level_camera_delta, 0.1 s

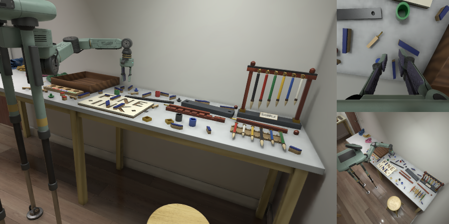R -277 340 1493, 0 100 -1, -98 0 20, 28. Base. Camera 1243, 3 36 93, 100 -8 0

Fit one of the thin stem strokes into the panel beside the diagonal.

R508503551501495499500 B500500500
